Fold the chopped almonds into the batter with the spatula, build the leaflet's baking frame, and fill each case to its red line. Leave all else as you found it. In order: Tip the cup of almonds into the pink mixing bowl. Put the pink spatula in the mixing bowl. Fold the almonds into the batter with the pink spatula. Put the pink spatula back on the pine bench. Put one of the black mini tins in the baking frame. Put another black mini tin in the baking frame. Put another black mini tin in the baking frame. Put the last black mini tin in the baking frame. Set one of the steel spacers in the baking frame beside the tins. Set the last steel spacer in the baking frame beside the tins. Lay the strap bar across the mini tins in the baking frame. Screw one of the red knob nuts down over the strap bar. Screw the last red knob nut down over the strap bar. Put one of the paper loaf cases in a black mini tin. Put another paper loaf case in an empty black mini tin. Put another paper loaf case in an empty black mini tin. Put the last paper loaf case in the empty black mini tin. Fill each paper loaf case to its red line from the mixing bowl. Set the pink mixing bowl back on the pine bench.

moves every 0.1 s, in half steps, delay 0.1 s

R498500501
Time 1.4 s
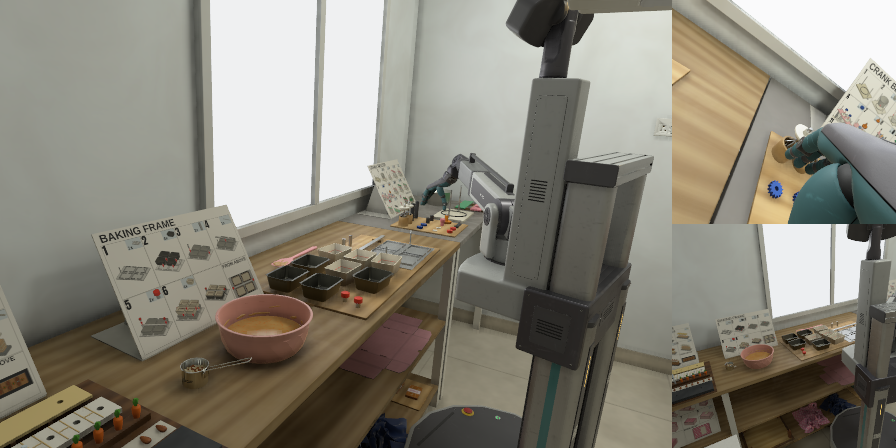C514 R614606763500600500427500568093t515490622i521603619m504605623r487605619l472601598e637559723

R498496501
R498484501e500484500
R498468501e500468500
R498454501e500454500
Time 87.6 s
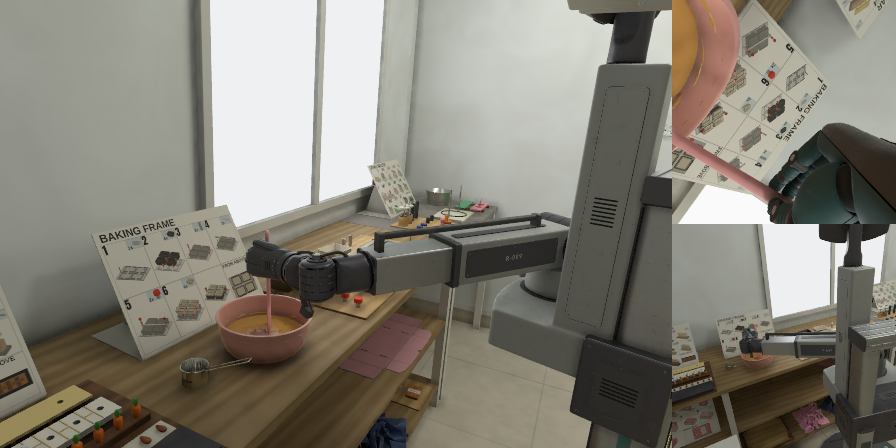C514 R462586502496508600400497497003t514539621i523557622m506558622r492529565l484531556e514578464

hold
hold
hold
hold
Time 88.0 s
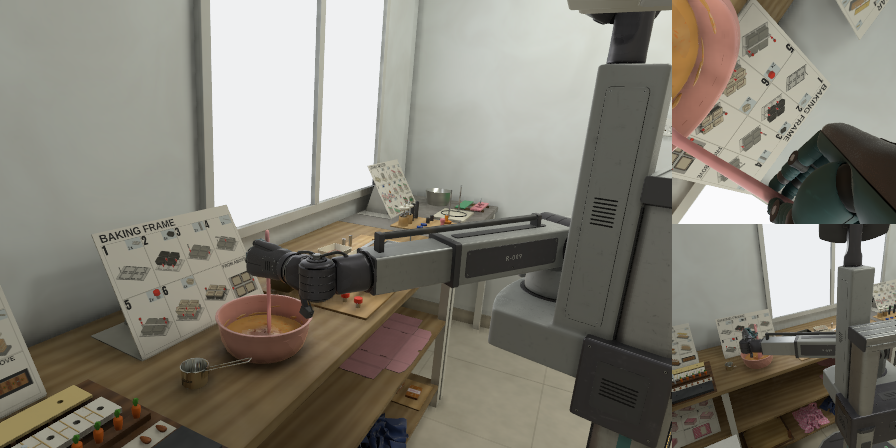C514 R462586502496508600400497497003t514539621i523557622m506558622r492529565l484531556e514578464

hold
R495500522496502502500
R487500539493506503500
R466500527
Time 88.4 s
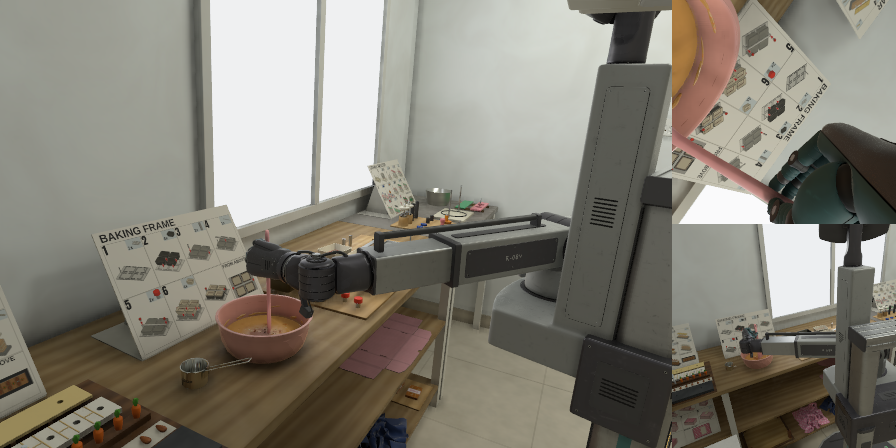C514 R461587505497510599400497498003t514539621i523557621m506558622r492529565l484531556e513578467

R446500503
R442500483498500501500
R449500475
R464498468t505520491m499488494
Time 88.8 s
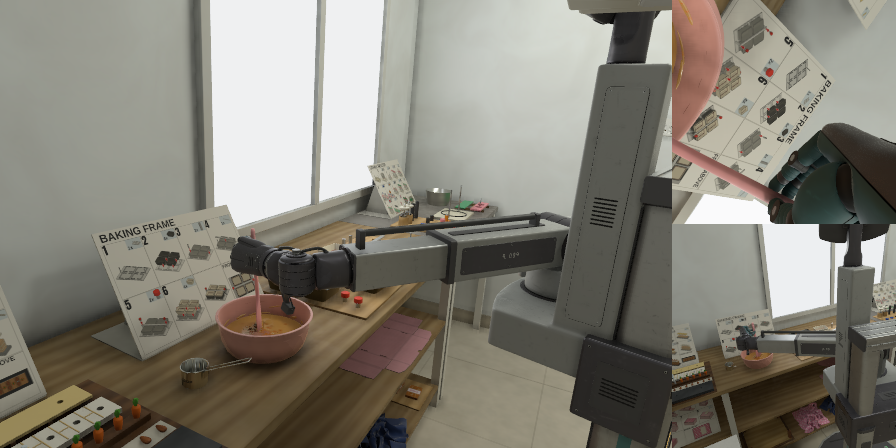C514 R452587505499512599400496500003t514539621i523556621m506558622r492529565l484531556e504577466

R479498463
R499498463
R516500467
R532500470
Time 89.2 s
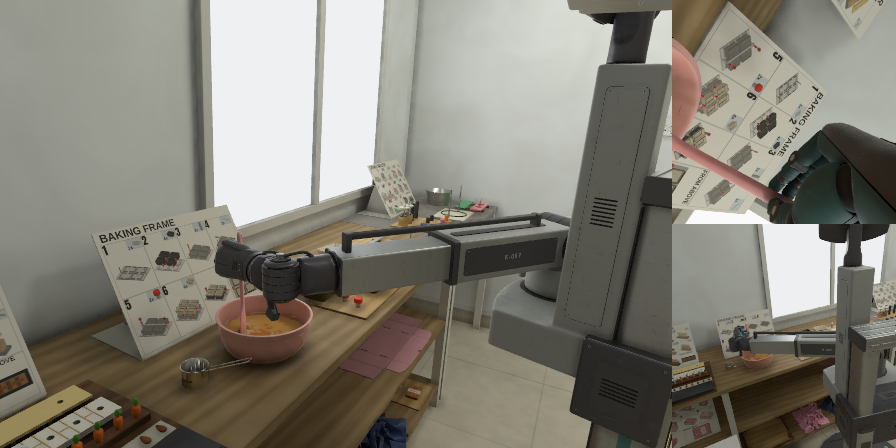C514 R448587496499512599400496500003t515539621i523556621m506558622r492529565l484531556e500577457

R546500475
R559498484
R565498492
R567500502m500491496
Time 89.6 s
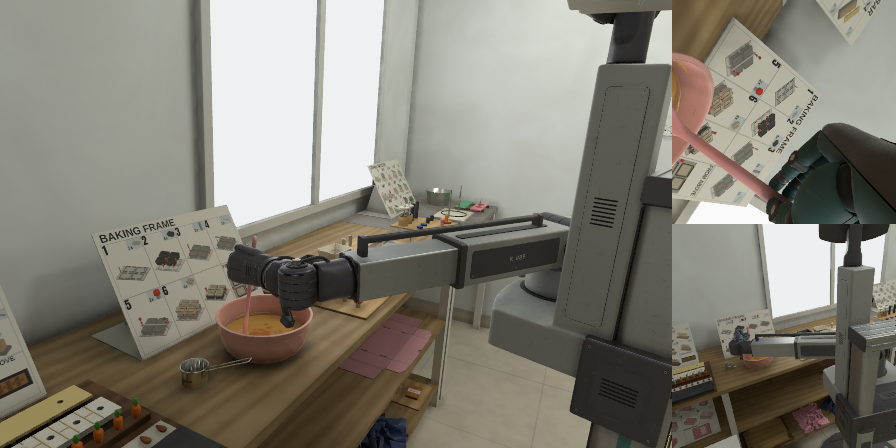C514 R458587491499512599400495499003t516539622i523557622m506557621r492529565l484531556e511577454

R565500512
R559500524
R550498532t501520491
R534498537
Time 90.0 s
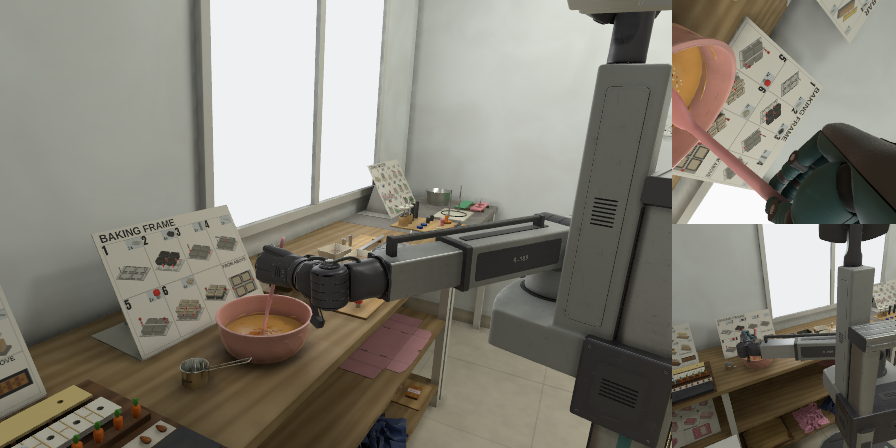C514 R472587493498512599400495499003t517539622i523558622m507556621r492529565l484531556e523577458

R518500540
R499500542
R486500542
R469498538
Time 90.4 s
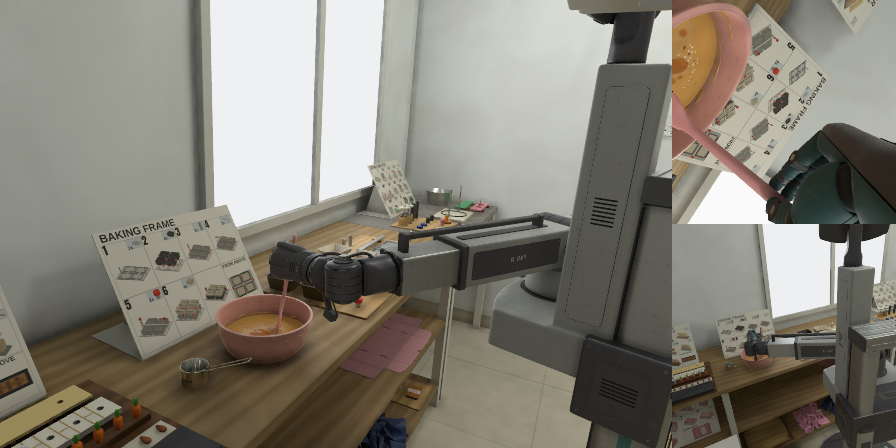C514 R474587501499512599400496499003t516539622i523557622m507557622r492529565l484531556e525577465

R454498530
R442500522
R435500512
R433500502
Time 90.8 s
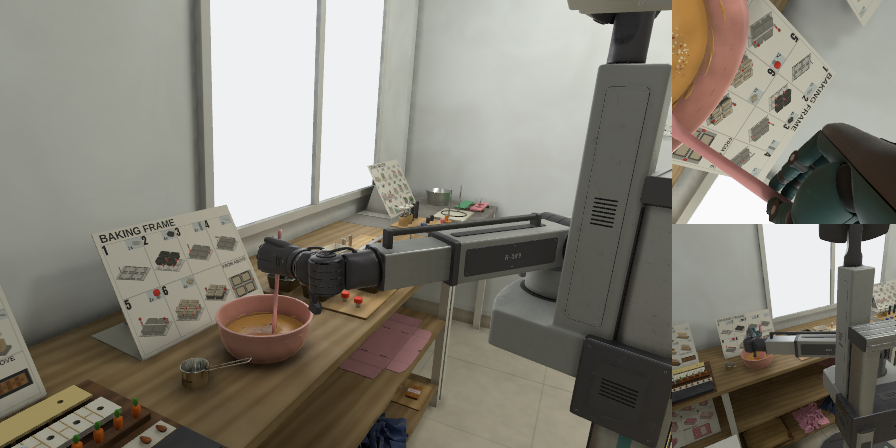C514 R464587507499512599400496500003t515539622i523557622m507558622r492529565l484531556e513577468

R435498492t502519491m498489494
R442498483
R449498475
R464500468
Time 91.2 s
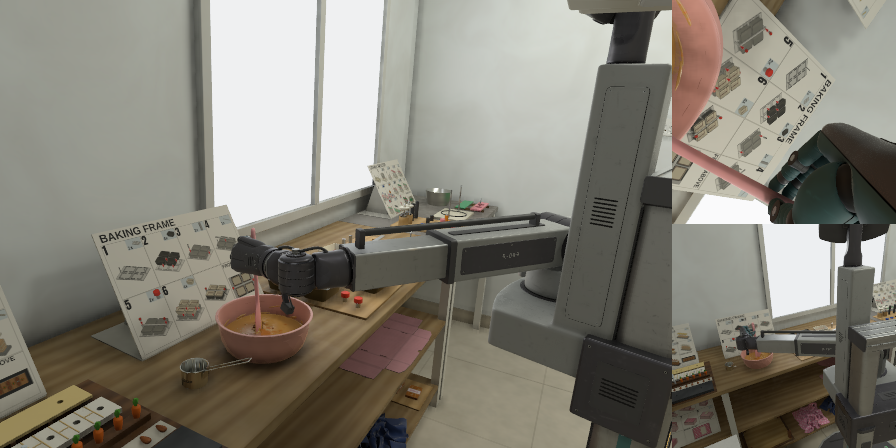C514 R451587504500512599400496500003t513539621i523556621m505558622r492529565l484531556e501577464

R480500465
R499500463
R515498465
R532498470
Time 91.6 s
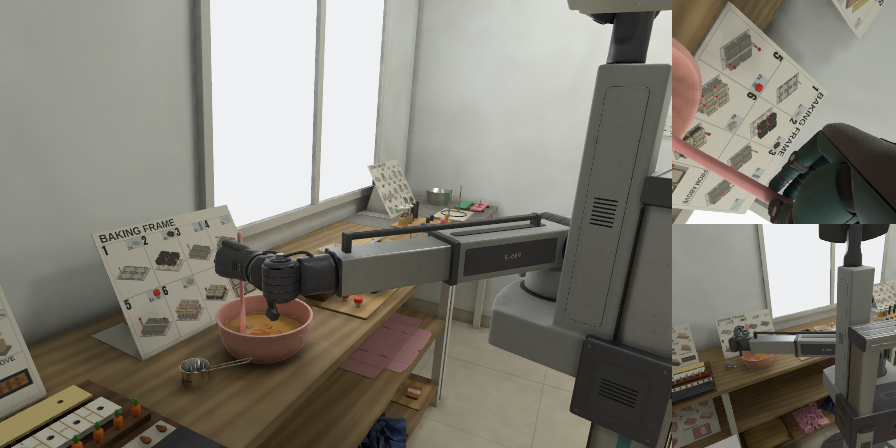C514 R448587496499512599400496500003t514539621i523556621m504558622r492529565l484531556e499577457

R546498475
R559500484t504519492m501490496
R565500492
R568500504
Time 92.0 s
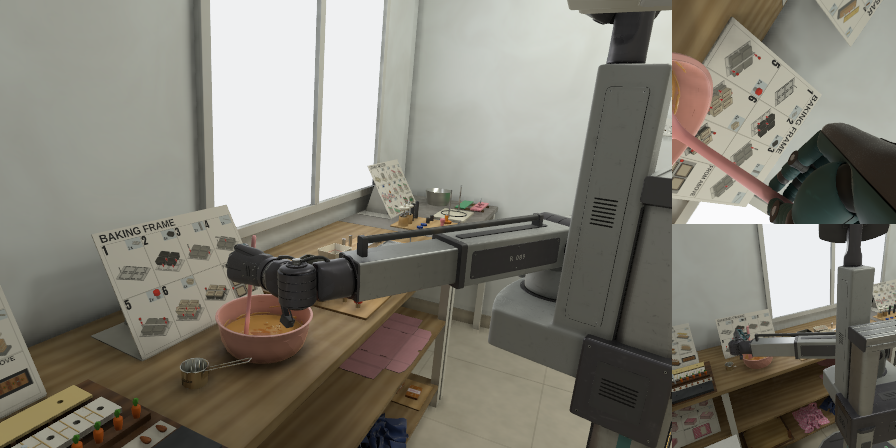C514 R458587490499512599400495499003t515539622i523557622m505557621r492529565l484531556e511577454

R562500511
R538498511t501520491
R513498505
hold
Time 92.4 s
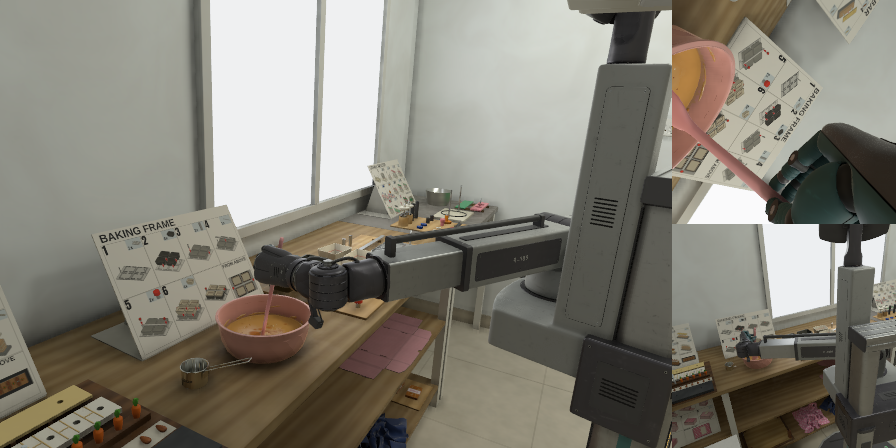C514 R469587492499512599400495499003t516539622i523557622m506556622r492529565l484531556e519577455

R499500503
hold
hold
hold
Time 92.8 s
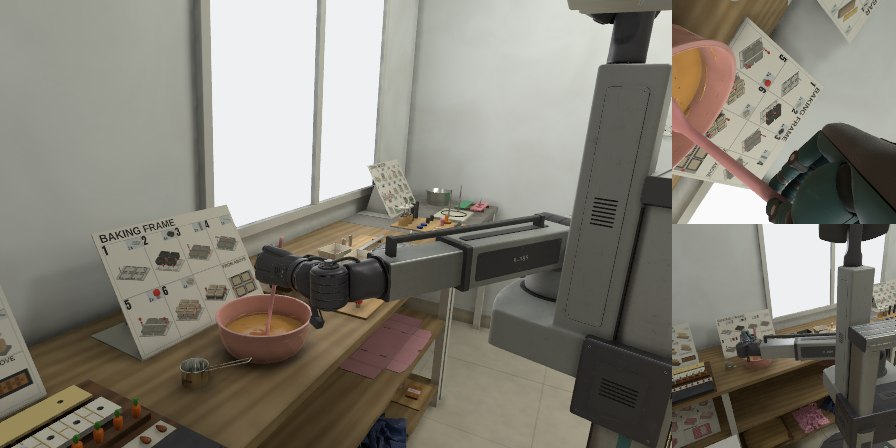C514 R469587492499512599400496499003t516539622i523557622m506556622r492529565l484531556e519577455

hold
hold
hold
hold
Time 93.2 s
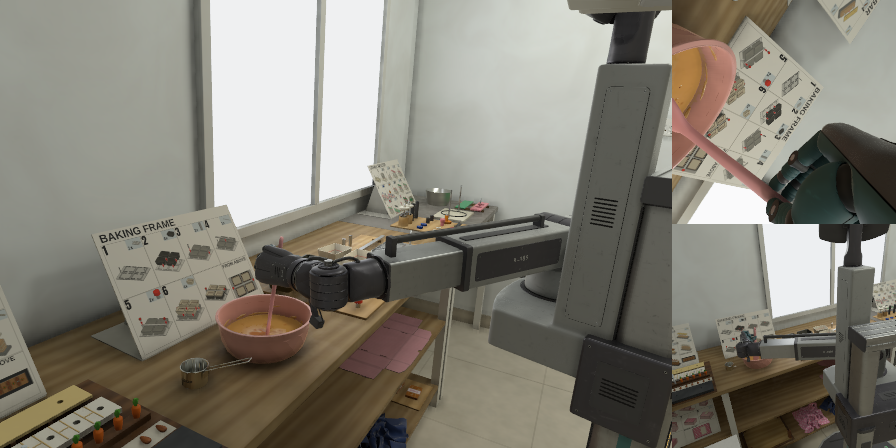C514 R469587492499512599400496500003t515539622i523557622m506556622r492529565l484531556e519577455

hold
Rt500520491
hold
hold
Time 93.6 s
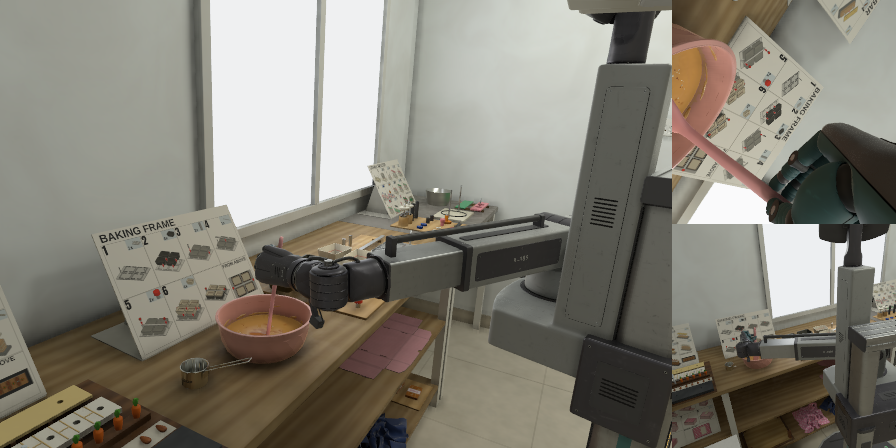C514 R469587492499512599400496500003t515539622i523557622m506556622r492529565l484531556e519577455

hold
hold
hold
hold
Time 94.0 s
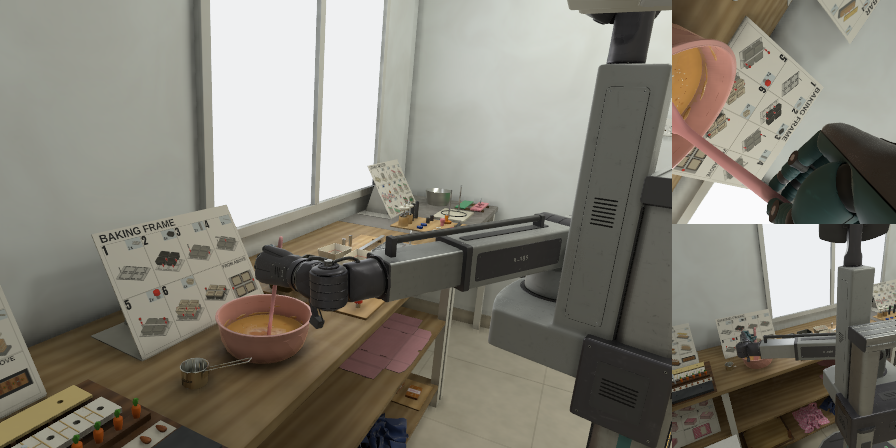C514 R469587492499512599400496500003t515539622i523557622m506557622r492529565l484531556e519577455

hold
hold
hold
hold
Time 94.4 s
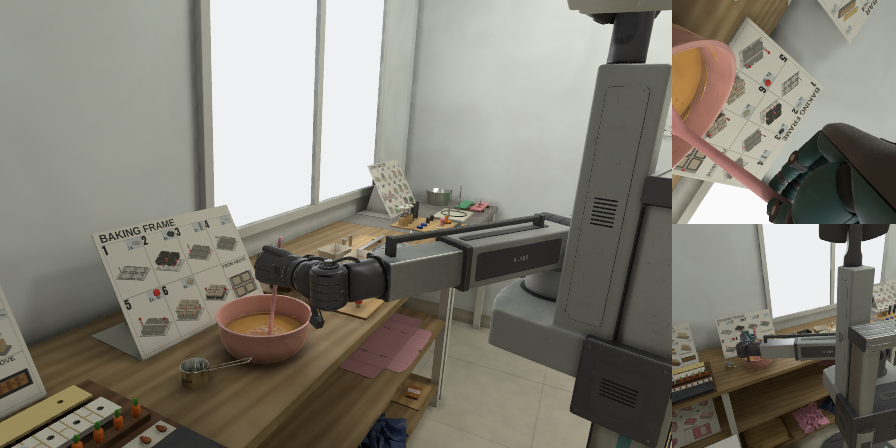C514 R469587492499512599400496500003t515539622i523557622m506557622r492529565l484531556e519577455

hold
hold
hold
hold
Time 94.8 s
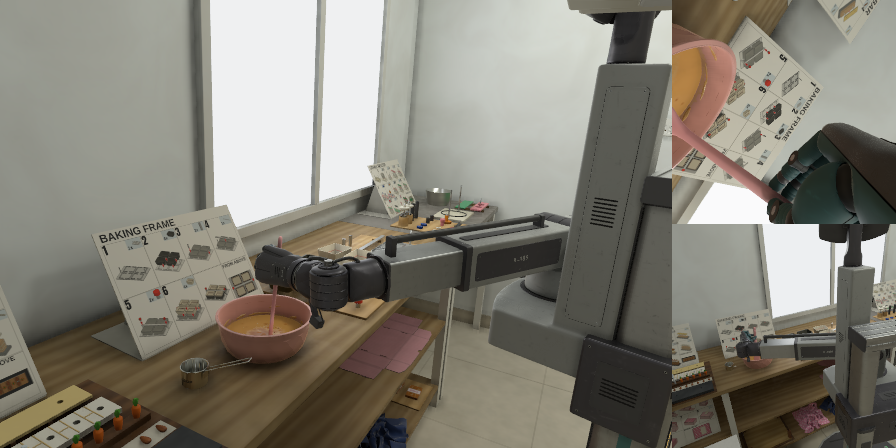C514 R469587492499512599400496500003t515539622i523557622m506557622r492529565l484531556e519577455

hold
hold
hold
hold
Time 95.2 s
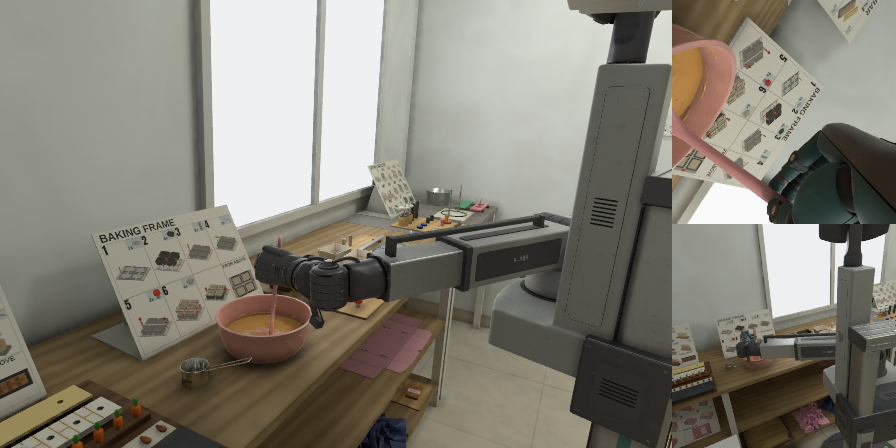C514 R469587492499512599400496500003t515539622i523557622m506557622r492529565l484531556e519577455

R484500503500504491500
R467500504499506483500
R458500504498508481500
R462502504498508481500
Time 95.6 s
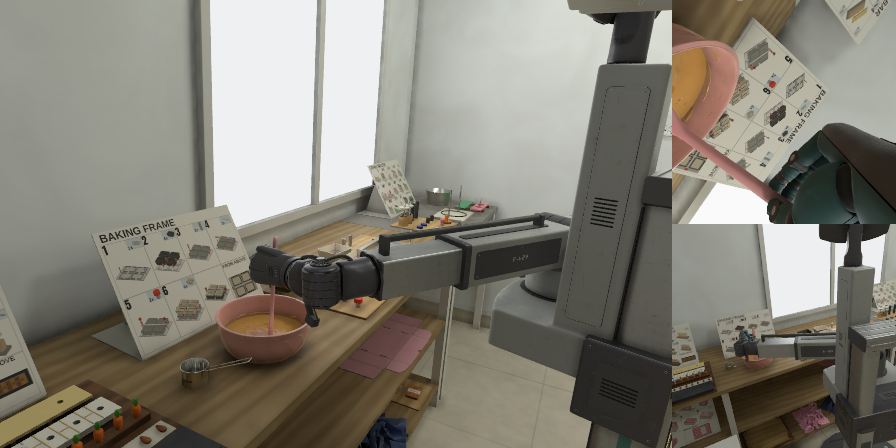C514 R464587492503512599400504503003t515539622i523557622m506557622r492529565l484531556e511575454

R477504502499504487500
R493504503
hold
hold
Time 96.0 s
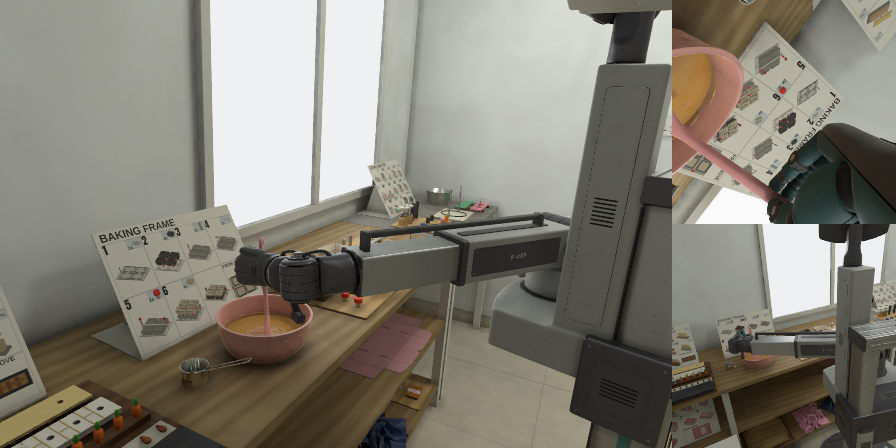C514 R460588492507512599401511505003t514539622i523557622m506557622r492529565l484531556e507574453

hold
hold
Rt500510497i499495499m500495498r500500499
Rt501500500i500501500m500499500r500500501l501500500
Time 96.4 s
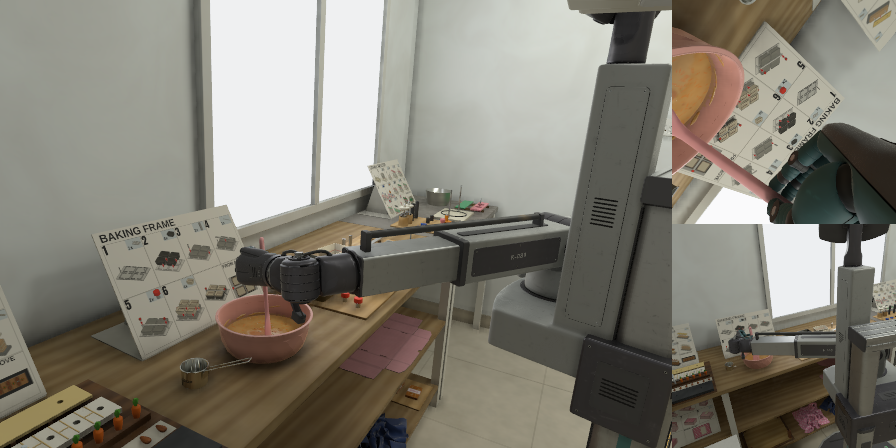C514 R461588492507512599401511505003t514539622i523557622m506557622r492529565l484531556e507574453

Rt500499500m500501500r499500500l500500499
Ri500501500r500500499l499500500
Rt500500499m500501499r500500499l500500501
Rt500500499i500502500m500501500l500500501
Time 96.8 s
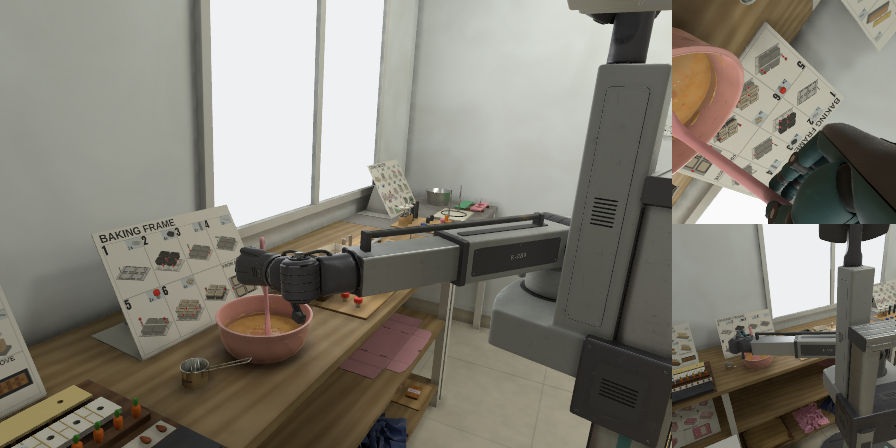C514 R461588492507512599401511505007t515536622i523558622m506558622r492528565l483531555e507574453

Rt500498499i501506500m500503500
Ri500503499
Rt500498500i500502499r500500501l500500502
Rt500497500i500501500m500501500r500501506l500500508
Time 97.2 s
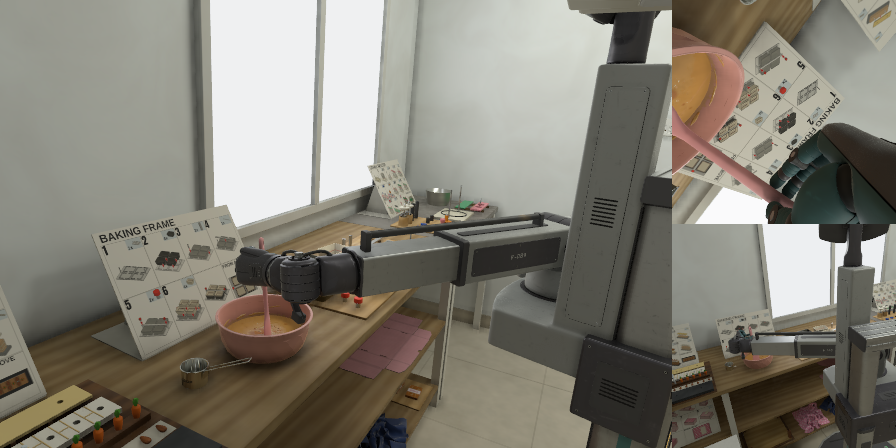C514 R461588492507512599401511505012t514535621i524562622m506561622r492528565l483531556e507575453

Ri500502501m500501500l500499508
Rt500498501l500500506
R500500504501500502500m500501501r500501503l499501507
R501500506501502508500i500499501r500501503
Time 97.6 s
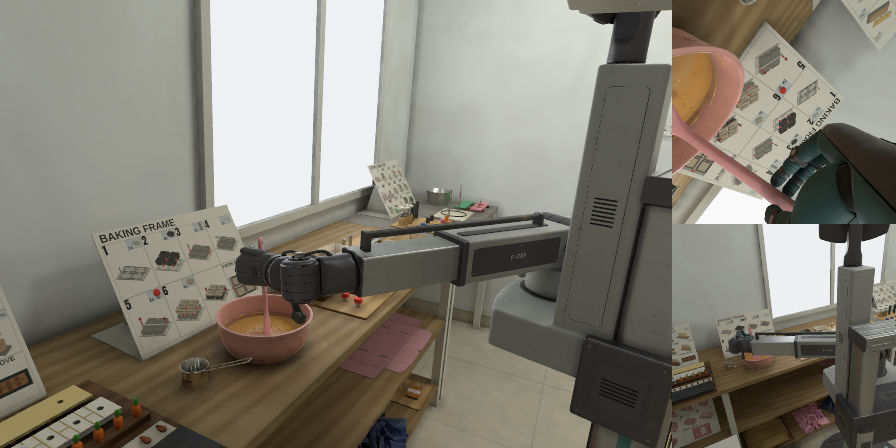C514 R461588492507512599401511505016t514532622i523564622m506562622r492529572l483531563e507575453

R500500509500502513500t501500500r499501503l500501506
R500500509500502515500r499501503
R501500508501502511500r499501503
Rl500501502
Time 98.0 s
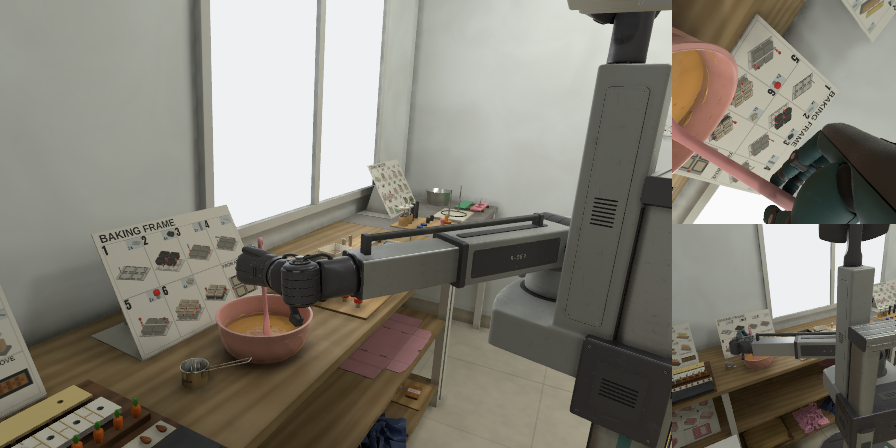C514 R461588493507512599400503507016t515532622i523563623m506563623r491531576l482532569e507577454

R500500504501500502500r500500501
hold
hold
Rt500502500i500497500m500497500l501500500
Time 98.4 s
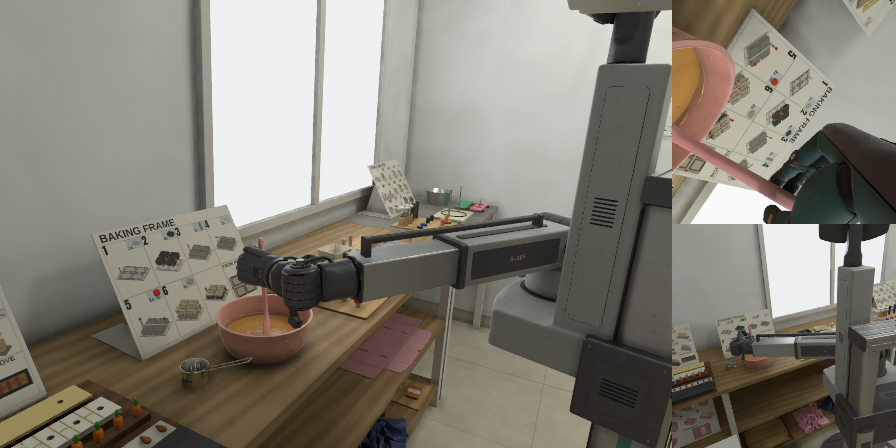C514 R461588493507512599400500507016t515532622i523563623m506563623r491531578l481532571e507577454

Rt500505500i500494499m500494500
Rt500505500
Rt500505500i500495499m500494500
Rt500499500i500496499m500499500
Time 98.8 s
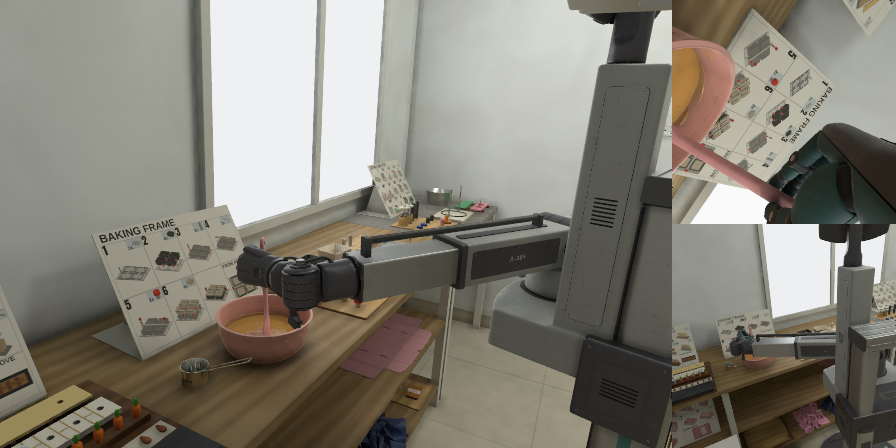C514 R461588493507512599400500507008t515535622i524558622m506559623r491531578l482532570e507577454

Rt500506498i500498500m500496498
Rt502516494i499495499m499493496r500499496l501500497
Rt503524489i498492497m499489494l502499496
Rt503525488i498490497m499488494r500499496
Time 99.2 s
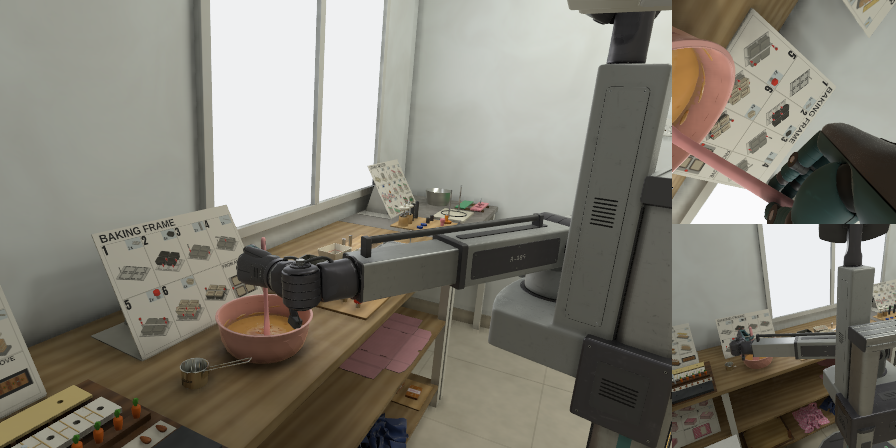C514 R461588493507512599400500507006t515536622i524556622m506557623r491531578l482532570e507577454

Rt503524489i498489496m499487494r500499496l502500496
Ri498488496r500499496l502500496
Rr500499496
Rr500499496l501499496
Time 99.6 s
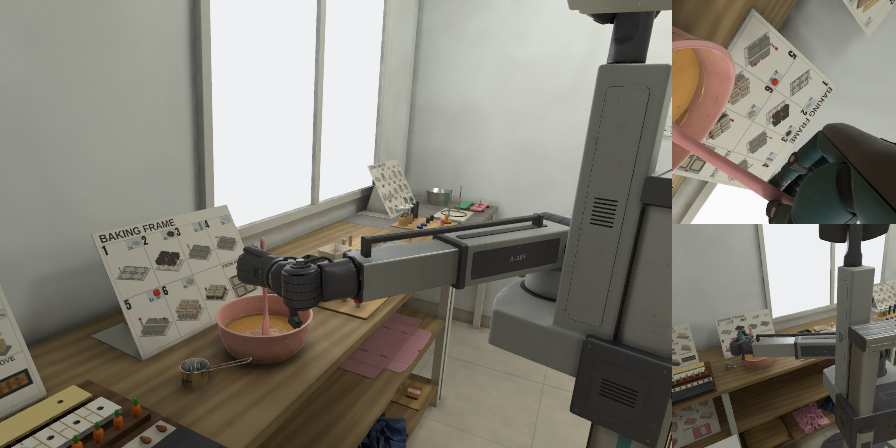C514 R461588493507512599400500507004t515537622i524556621m505557623r492530573l483531564e507577454

hold
Rr500499496l500499496
Rr500499496l500500497
hold
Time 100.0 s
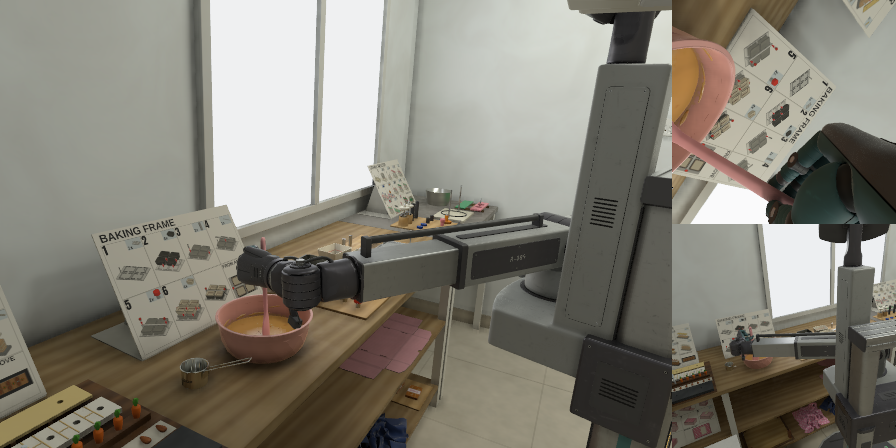C514 R461588493507512599400500507004t515537622i524555621m505556623r492528569l483530559e507577454

R500496500498498501500r500500496
R501494497499496503500
R494492496500494504500
R480496494500490504500
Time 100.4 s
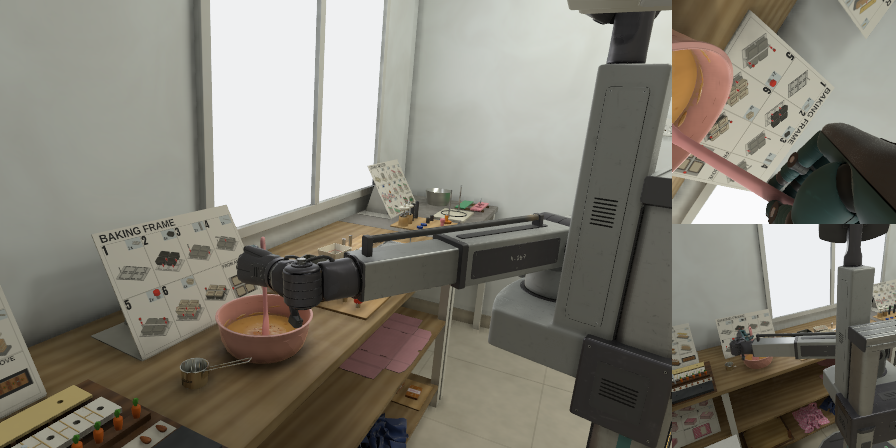C514 R461587492505512599400499505004t515537622i524555621m505556623r492528566l483530557e508577454

R467498495500492504500
R462498504499496503500
R456498514
R449500523
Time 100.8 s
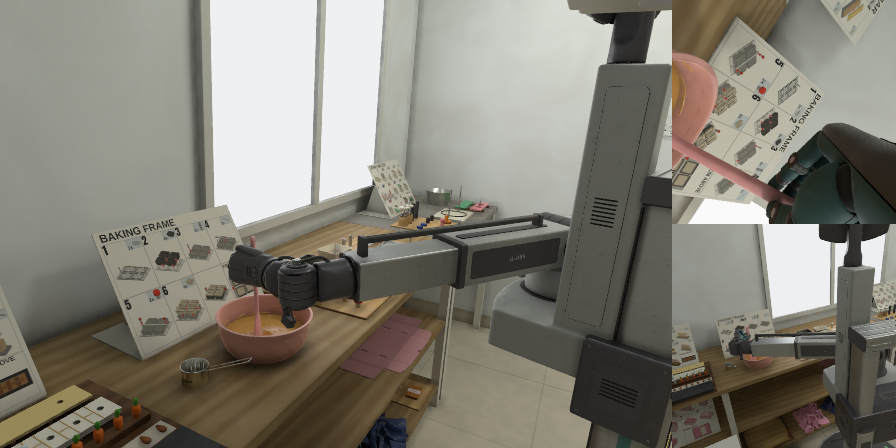C514 R453587492500513599400497501004t514537622i524555621m505557623r492528566l483530557e502577455

R451500533
R464500541
R485498544
R505498544
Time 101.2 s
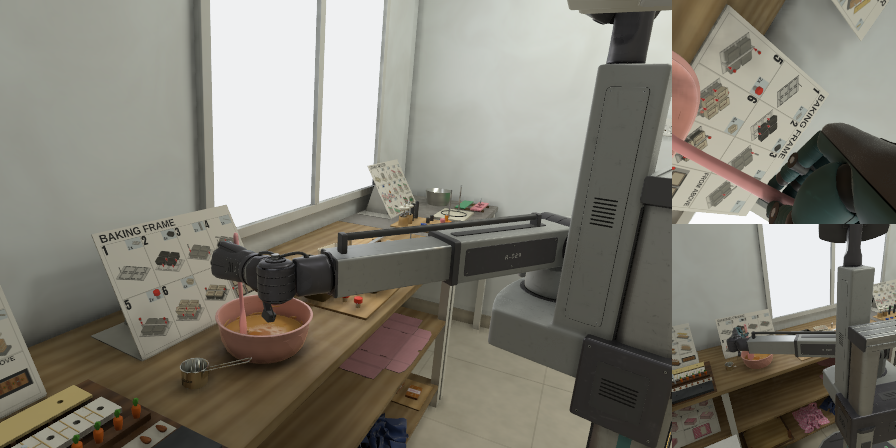C514 R444587499500513599400497501004t514537622i524555621m505557623r492528566l483530557e495577461

R524498544
R542500538
R559500533
R570500523
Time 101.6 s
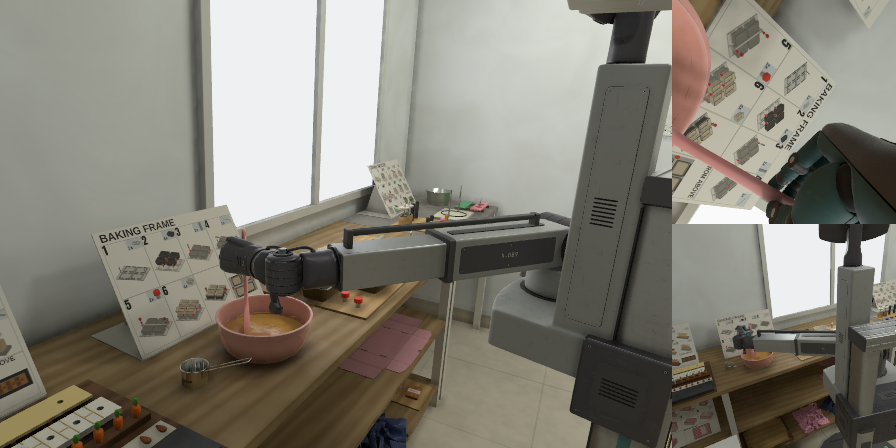C514 R451587507500513599400496500004t515537622i524555621m505556623r492528566l483530557e504577468

R574500512
R576500503
R571500492
R564498482
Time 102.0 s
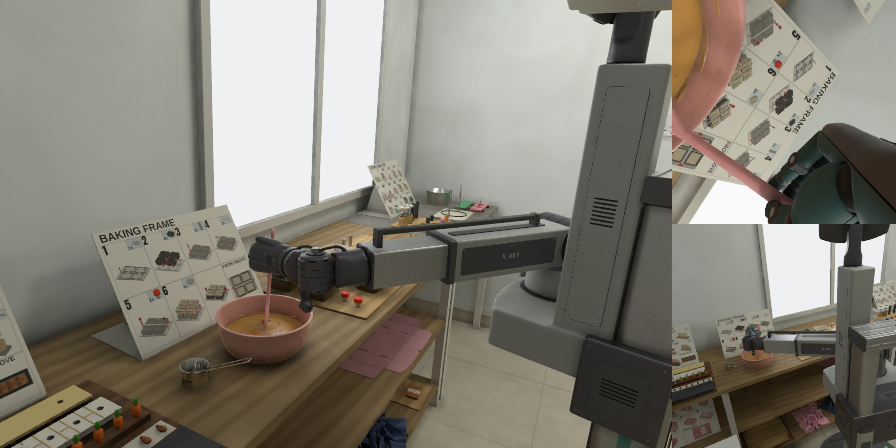C514 R465587509499513599400496500004t516537622i524555621m505555623r492528566l483530557e516577470

R551498472
R535500466
R514500463
R495500460
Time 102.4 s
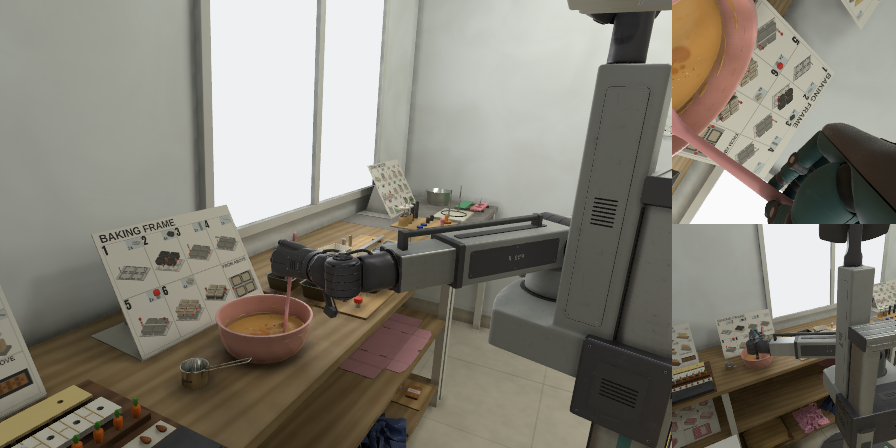C514 R476587503500513599400496500004t516537622i524555621m505555623r492528566l483530557e527577465

R476498462i497488496r500501497l501501500
R458498466
R442498474
R431500483
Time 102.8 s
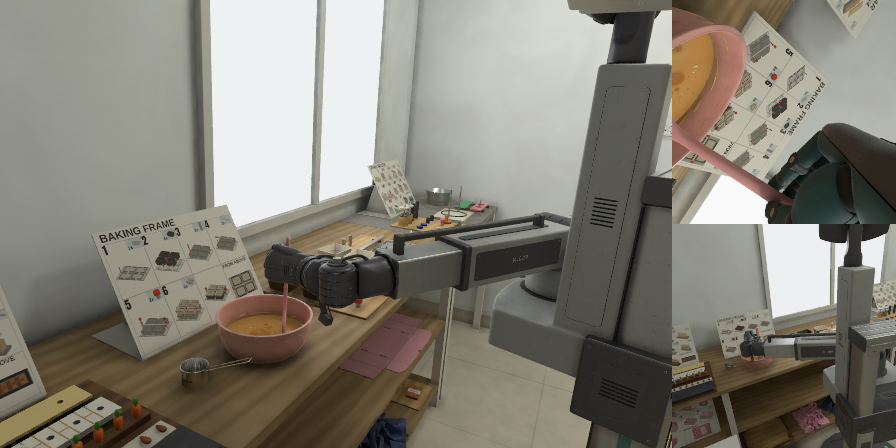C514 R470587493500513599400496501004t515536622i524554621m505555623r492529564l484531556e518577456

R424500493
R422500503
R428498515
R437498526
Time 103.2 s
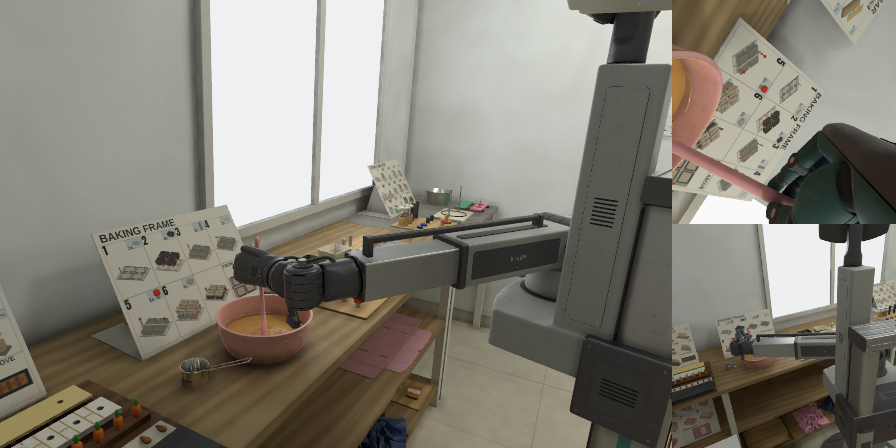C514 R456587491501513599400497501004t514536622i524554621m505556623r492529564l484531556e506577454

R451498533
R465500538
R484500542
R504498547t505525488i497490496
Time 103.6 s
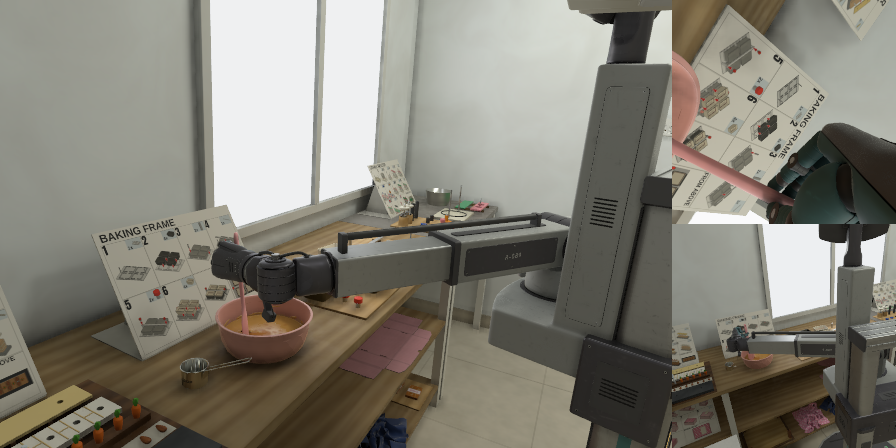C514 R445587497500513599400497501004t514536622i524554621m505556623r492529564l484531556e496577459

R524498544
R542500538
R559500533
R569500526
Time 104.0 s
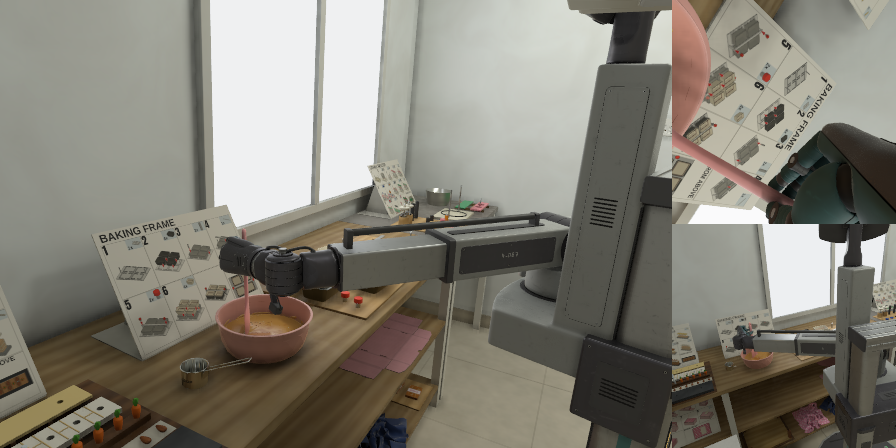C514 R451587507500513599400496500004t515536622i524554621m505556623r492529564l484531556e504577468

R574500512
R576500503
R573498491
R563498480
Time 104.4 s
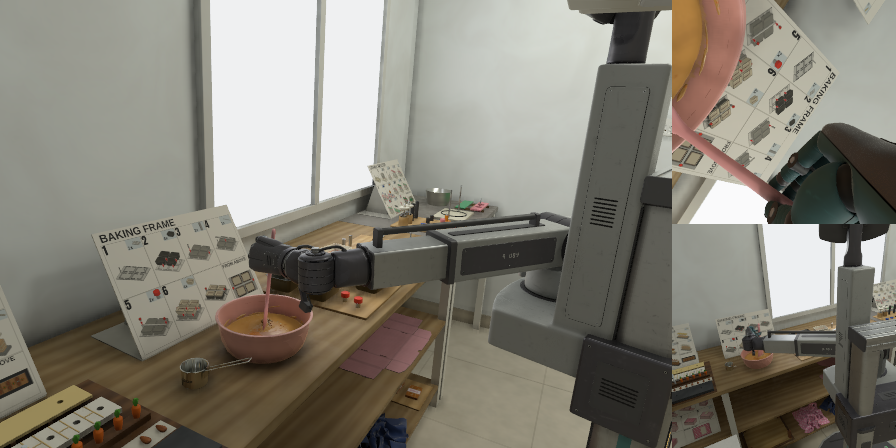C514 R467587508499513599400496500004t516536622i524555621m505554622r492529564l484531556e520577469

R551500472m500491496
R535500466
R516500462
R495498460
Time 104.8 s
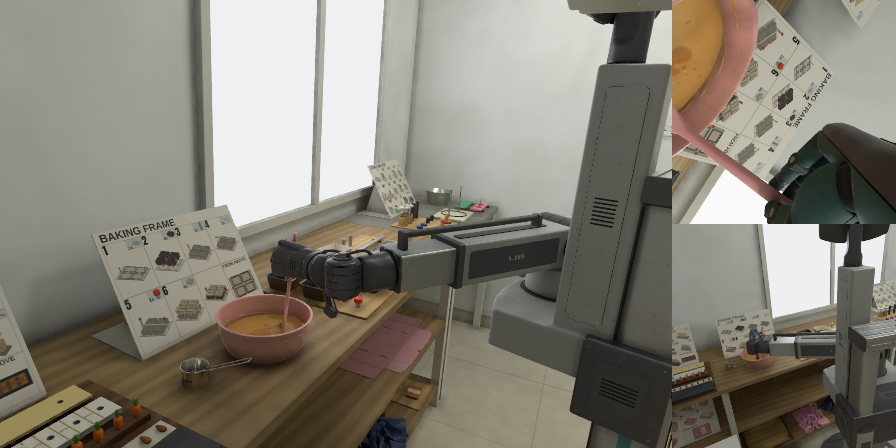C514 R477587502500513599400496500004t516536622i524555621m505555623r492529564l484531556e527577463

R474498463
R456498467
R442500474
R433500482t503525488m500489494
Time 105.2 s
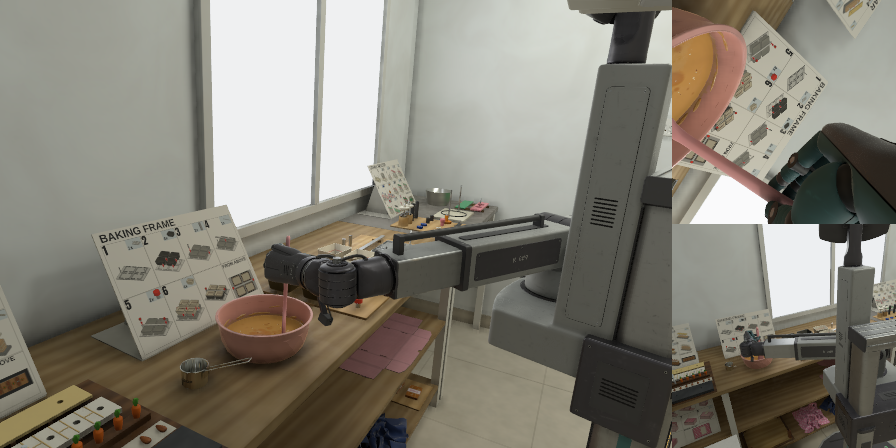C514 R470587493500513599400496501004t515536622i524555621m505555623r492529564l484531556e518577456

R424500493
R423498504
R428498515
R436498525
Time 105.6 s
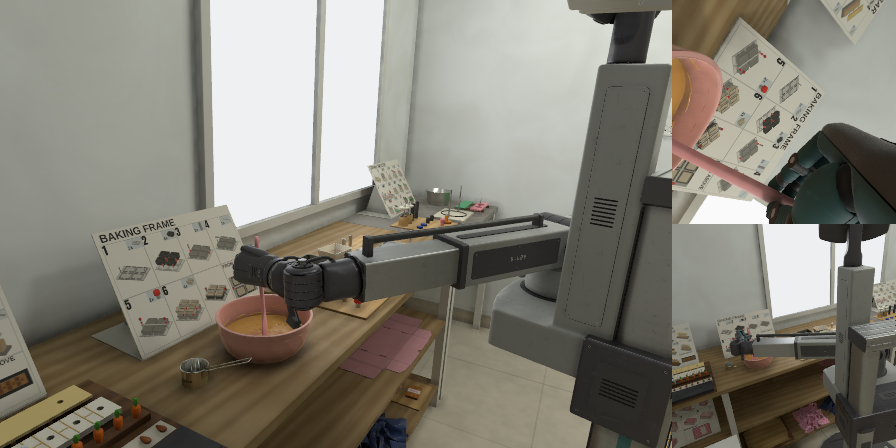C514 R454587492501513599400497501004t514537622i524554621m506557623r492529564l484531556e502577455

R455500523
R478500514
hold
hold
